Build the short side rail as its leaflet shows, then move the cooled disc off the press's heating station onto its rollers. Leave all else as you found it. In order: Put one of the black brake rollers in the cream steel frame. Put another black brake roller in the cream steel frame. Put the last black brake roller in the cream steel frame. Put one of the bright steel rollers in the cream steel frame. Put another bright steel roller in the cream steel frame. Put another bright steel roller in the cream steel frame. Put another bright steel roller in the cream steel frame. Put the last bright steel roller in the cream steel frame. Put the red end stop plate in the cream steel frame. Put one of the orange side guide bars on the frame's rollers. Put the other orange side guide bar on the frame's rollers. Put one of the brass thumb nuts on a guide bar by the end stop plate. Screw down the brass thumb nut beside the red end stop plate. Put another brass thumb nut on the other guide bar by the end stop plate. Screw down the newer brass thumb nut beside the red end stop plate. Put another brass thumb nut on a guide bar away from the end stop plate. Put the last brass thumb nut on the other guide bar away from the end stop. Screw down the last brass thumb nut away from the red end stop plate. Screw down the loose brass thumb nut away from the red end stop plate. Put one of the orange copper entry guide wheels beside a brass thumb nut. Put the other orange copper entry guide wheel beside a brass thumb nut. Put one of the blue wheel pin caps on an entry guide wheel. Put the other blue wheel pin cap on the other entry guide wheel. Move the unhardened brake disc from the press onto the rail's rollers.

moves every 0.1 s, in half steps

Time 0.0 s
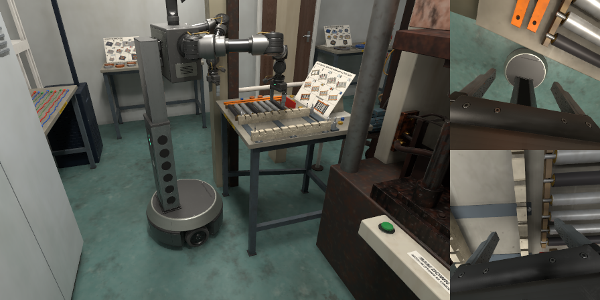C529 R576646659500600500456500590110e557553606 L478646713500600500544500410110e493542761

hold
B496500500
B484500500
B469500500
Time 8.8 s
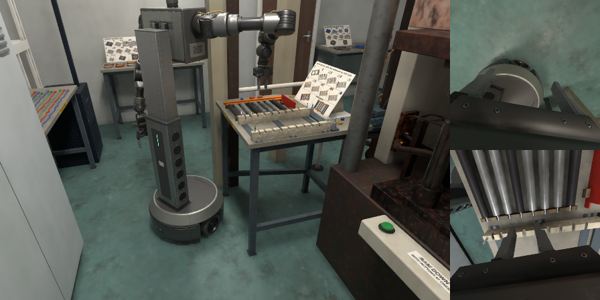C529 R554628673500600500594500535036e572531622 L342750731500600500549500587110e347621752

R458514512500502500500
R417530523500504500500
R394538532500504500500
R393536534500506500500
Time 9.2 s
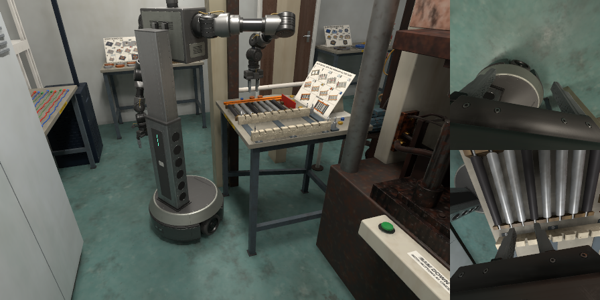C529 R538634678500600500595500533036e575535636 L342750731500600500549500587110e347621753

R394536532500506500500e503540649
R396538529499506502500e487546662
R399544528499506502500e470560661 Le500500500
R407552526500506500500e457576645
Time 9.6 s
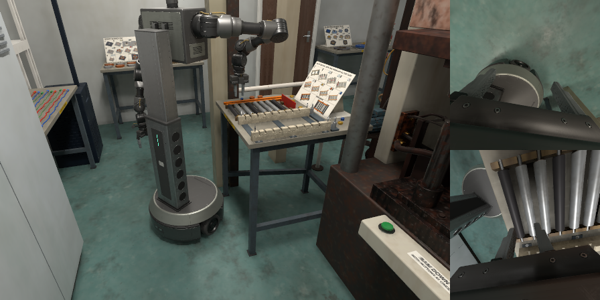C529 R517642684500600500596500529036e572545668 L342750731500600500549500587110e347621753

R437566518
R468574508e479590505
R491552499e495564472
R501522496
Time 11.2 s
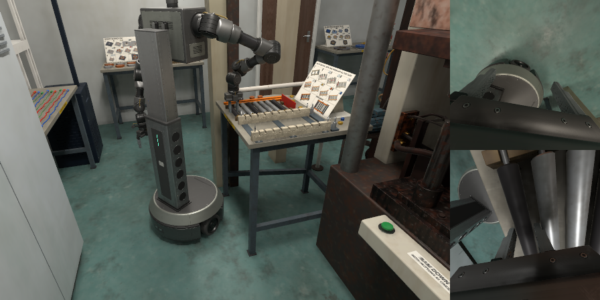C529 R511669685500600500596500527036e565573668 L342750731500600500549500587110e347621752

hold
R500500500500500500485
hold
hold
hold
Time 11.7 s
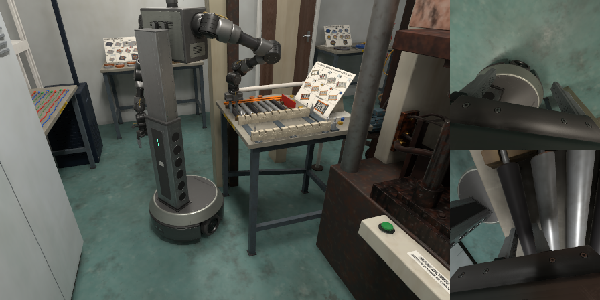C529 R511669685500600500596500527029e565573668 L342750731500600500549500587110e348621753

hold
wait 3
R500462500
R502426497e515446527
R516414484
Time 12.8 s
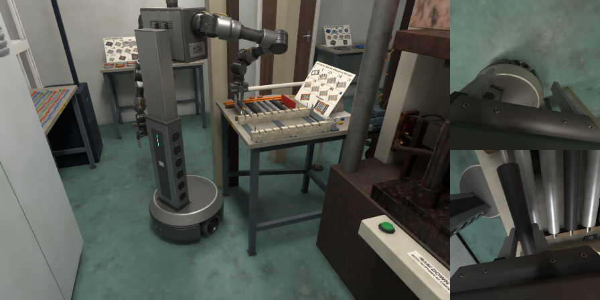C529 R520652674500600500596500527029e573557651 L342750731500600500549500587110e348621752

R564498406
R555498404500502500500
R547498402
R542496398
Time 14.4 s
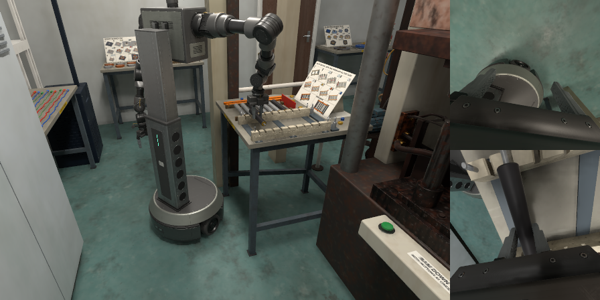C529 R542652617500600500597500526029e546533578 L342750731500600500549500587110e348621752

hold
hold
R501514503500498500500
R501530506
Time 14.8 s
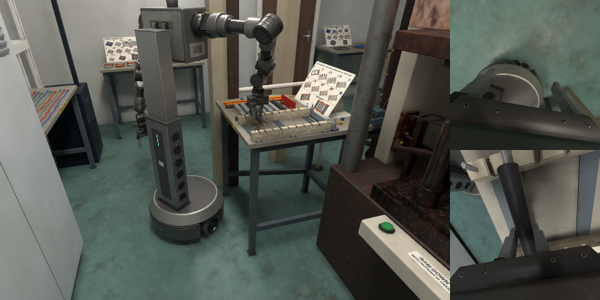C529 R542653617500600500596500527029e547534578 L342750731500600500549500587110e348621752

R501540503
R502540501
R500532500
R499520502500500500510
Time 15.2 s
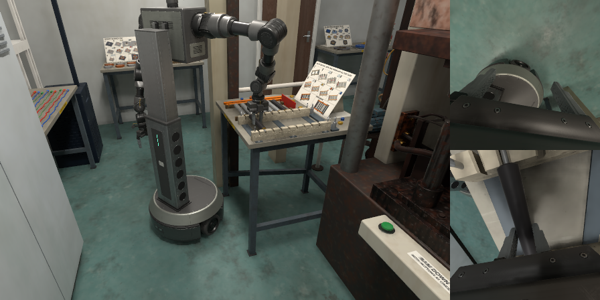C529 R542662618499600500596501527029e552539584 L342750731500600500549500587110e348621752

R498510499500500500507
hold
hold
hold
hold
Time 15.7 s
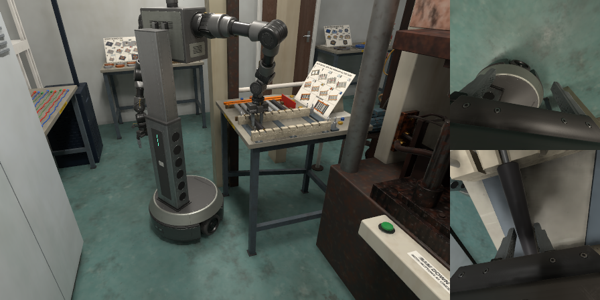C529 R542663618499600500596501527036e553540585 L342750731500600500549500587110e348621752

hold
hold
R502498501
hold
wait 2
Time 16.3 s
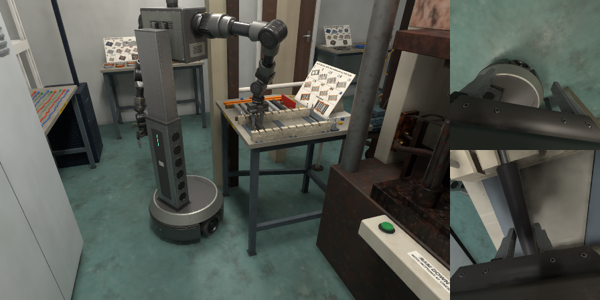C529 R542663618499600500596501527036e553539585 L342750731500600500549500587110e348621752

R499466504
R499436516e476466472 Le499500502
R499440548
R501464580
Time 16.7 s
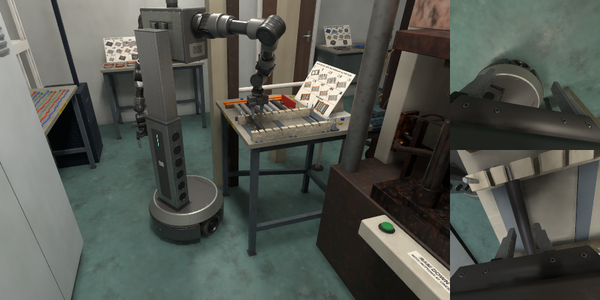C529 R542653624500600500596500527036e550535582 L341750731500600500549500587110e347621752

R506484605
R507496611498500499500
R505502610
R502500608
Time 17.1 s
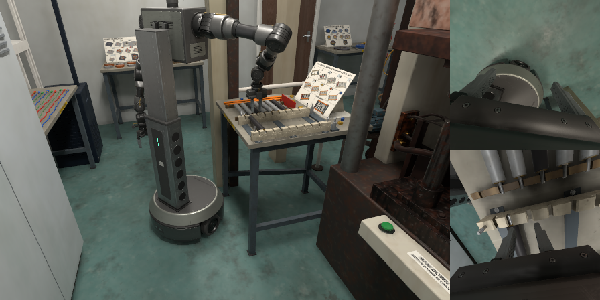C529 R543652647500600500596500527036e561545597 L342750731500600500549500587110e347621753

R500498607
R501500609
R503502610e539530618
R505500610e531520618
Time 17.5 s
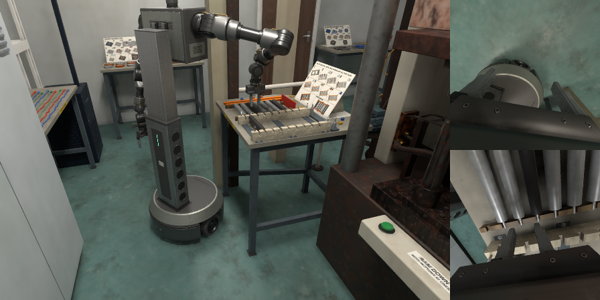C529 R543652669500600500596500527036e570553620 L342750731500600500549500587110e347621753

R504500609
R501502605
R501510598
R502516586
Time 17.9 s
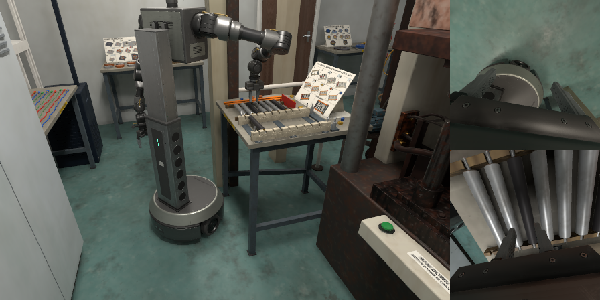C529 R544653691500600500596500527036e573557642 L342750731500600500549500587110e347621753

R501514549
R500506517
R500500500
hold
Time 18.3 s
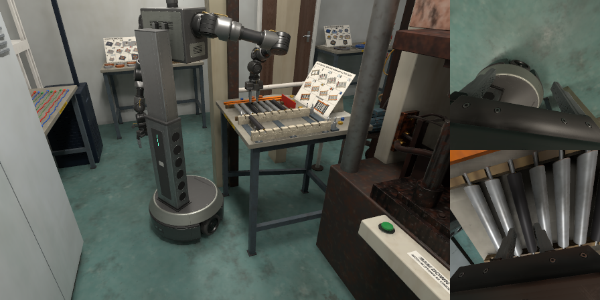C529 R544655695500600500596500527036e572559649 L342750731500600500549500587110e347621753

hold
R501522498
R501548498
R501562498
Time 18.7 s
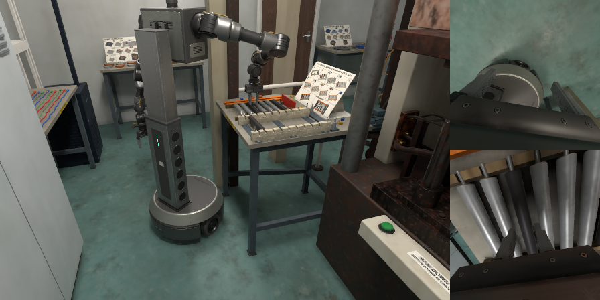C529 R544661695500600500596500527036e572562649 L342750731500600500549500587110e347621753

R501562498
R499546497
R498528499
hold
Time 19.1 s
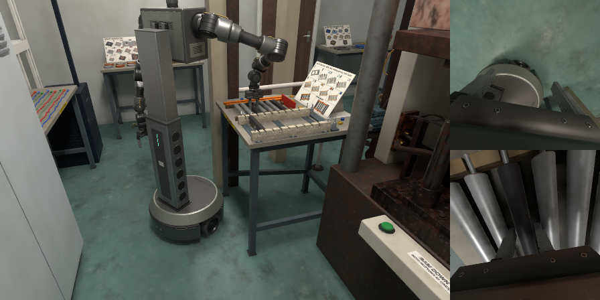C529 R544669694500600500596500527036e570567649 L342750731500600500549500587110e347621753

hold
hold
R501500498500500500485
hold
R500500500
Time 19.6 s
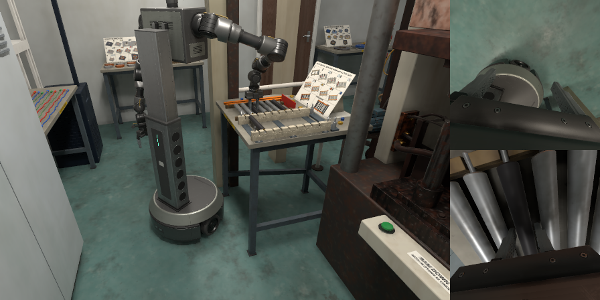C529 R544669694500600500596500527032e570567649 L342750731500600500549500587110e347621753

hold
hold
hold
hold
R500500500500500500490
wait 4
R500464500
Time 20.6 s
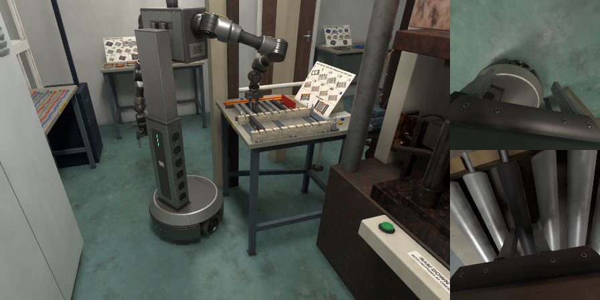C529 R544669694500600500596500527029e570567649 L342750731500600500549500587110e347621753

R501430498e517454490
R506416480e518442474
R510426456500500500500
R519450426
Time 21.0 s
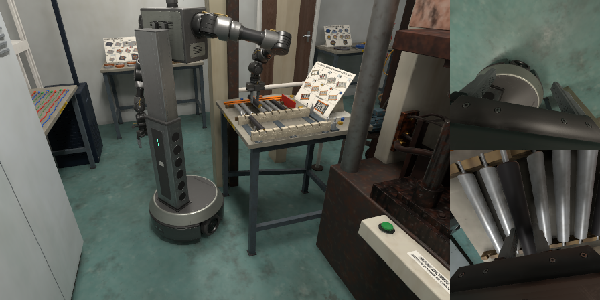C529 R545654688500600500596500527029e573558643 L342750731500600500549500587110e347621753

R526478404
R530494392
R530498395
R529498394
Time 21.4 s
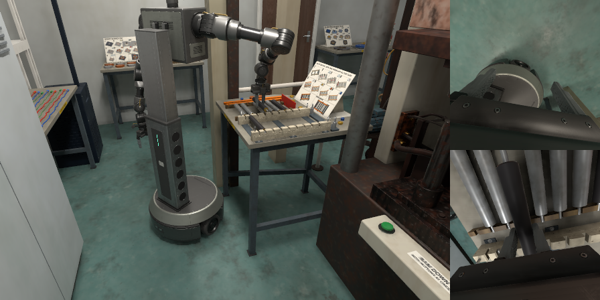C529 R552653667500600500596500527029e570552621 L342750731500600500549500587110e347621753

R527498395
R527496395
R529496396
R530498392
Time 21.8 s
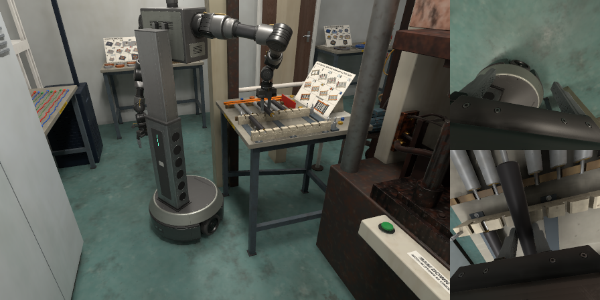C529 R558652645500600500596500527029e563545600 L342750731500600500549500587110e347621753

R530498395
R529498396
R527496403
R517496436
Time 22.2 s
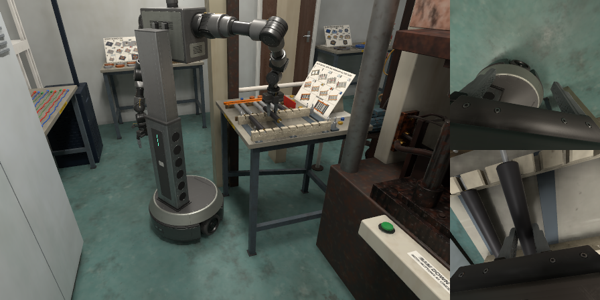C529 R564653625500600500596500527029e554537586 L342750731500600500549500587110e347621753

R505496475
hold
hold
R499498504
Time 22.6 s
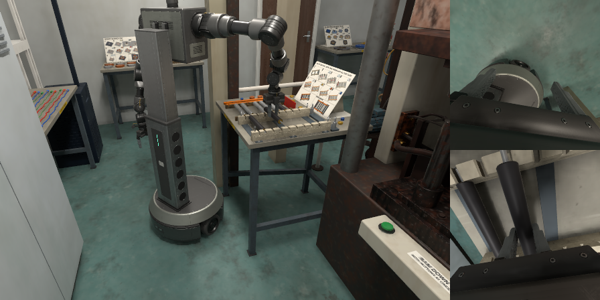C529 R565652623500600500596500527029e552536584 L342750731500600500549500587110e347621753

R498508503
R498522503
R497536505
R498540503
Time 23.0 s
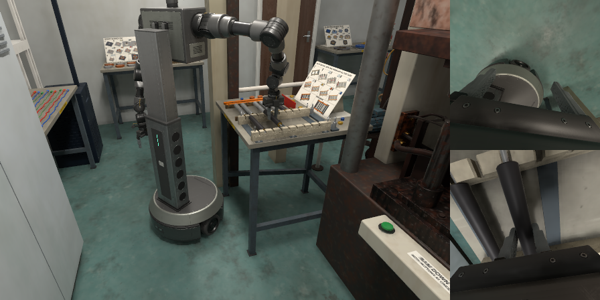C529 R564658624500600500596500527029e554538587 L342750731500600500549500587110e347621753

R499536502
R499524502
R498518503500500500510
R499508502502500501507
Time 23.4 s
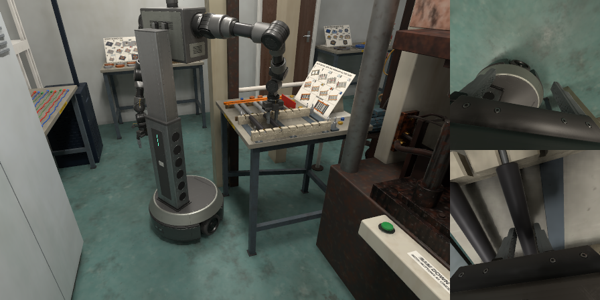C529 R564663624500600500596500527039e557542590 L342750731500600500549500587110e347621752

R500502500
hold
hold
hold
hold
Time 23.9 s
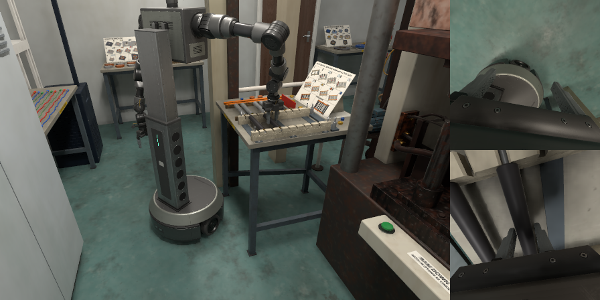C529 R564663624500600500596500527036e557542590 L342750731500600500549500587110e347621752

hold
R501466506
R503436514
R512438542
